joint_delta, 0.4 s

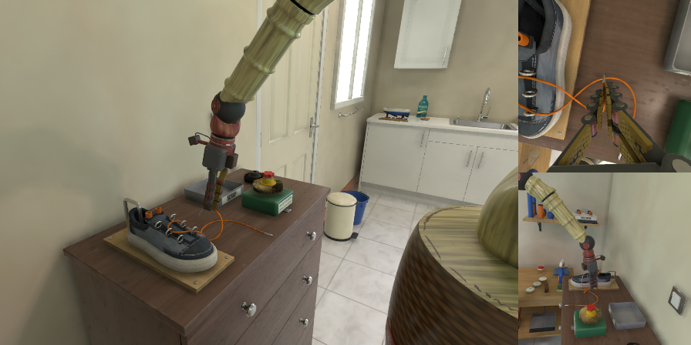R joints 29 16 58 63 11 32 149, 628 -292 90, 23 -1 -97, -11 -99 -1, 3. Torso joints 418. Base. Camera 354 389 440, 18 -92 -33, -98 -20 1

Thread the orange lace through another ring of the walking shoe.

R521260743530897417030497 B500500500
